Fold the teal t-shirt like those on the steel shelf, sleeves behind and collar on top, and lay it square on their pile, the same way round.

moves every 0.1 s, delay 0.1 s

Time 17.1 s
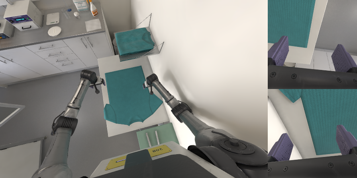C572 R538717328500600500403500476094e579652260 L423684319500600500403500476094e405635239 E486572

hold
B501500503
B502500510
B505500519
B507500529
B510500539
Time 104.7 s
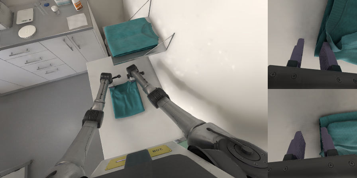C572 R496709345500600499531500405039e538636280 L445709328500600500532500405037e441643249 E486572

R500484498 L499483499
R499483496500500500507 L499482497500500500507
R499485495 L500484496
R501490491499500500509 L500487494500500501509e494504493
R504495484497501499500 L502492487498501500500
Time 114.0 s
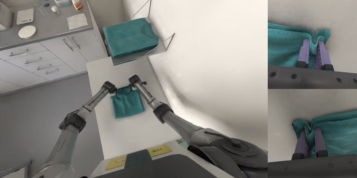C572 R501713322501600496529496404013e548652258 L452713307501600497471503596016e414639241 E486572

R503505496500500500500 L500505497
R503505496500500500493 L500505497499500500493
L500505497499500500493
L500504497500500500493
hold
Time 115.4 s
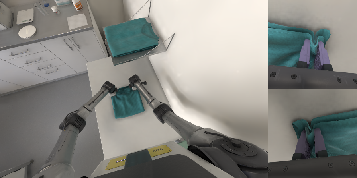C572 R501713322500600496529496404013e548652258 L452713307501600497471503596013e414639241 E486572

R503497495502500500500 L500496495501500500500
R503491494503500500500 L500491494503500501500
R502485495504500500500 L501485495504500501500
R502480496505500501500 L501479496504501501500
R501476496505500502500 L501476496505501502500
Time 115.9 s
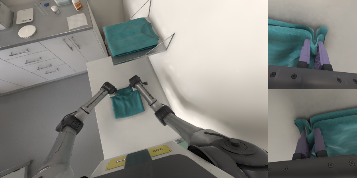C572 R502707320500600502529502404012e552654254 L452706305500600502472498596013e409638238 E486572

R502473495506500501500 L501473495506500502500
R502471494506500501500 L502472494506500502500
R502471494506500502500 L502471495506500502500
R502471495507500502500 L502472496507500502500
R502473495506500502500 L502473496506500501500
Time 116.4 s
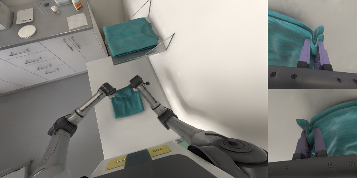C572 R503691317496599514528514405012e557657248 L453691302496599514472485595013e402636234 E486572

R501475495506500502500 L501475495505500501500
R501477496505500501500e502502493 L502478496505500501500
R501481497504500501500 L501481497505500502500
R501486497503500501500 L501486497
R501490498503500500500 L501490498502500501500
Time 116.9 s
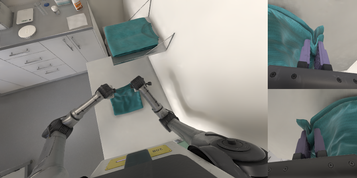C572 R504680314494597522528523407012e559658245 L454680300493597522472477593012e398634233 E486572

L501495499
R500498500
hold
hold
hold
R500498500 L500497500
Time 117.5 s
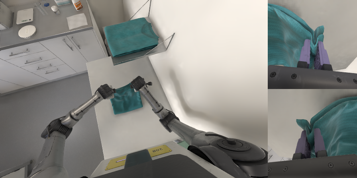C572 R504678314494597524528524407012e559658245 L454678300493597523472476593012e398634233 E486572

R500492500e500492499 L500491500e499490500
R500483500e500483499 L500483501e499482500
R499477501e500478500 L499477501e499478500
R500475501e500479501 L500475500e499478500
R500475500e500479501 L500476500e499478501
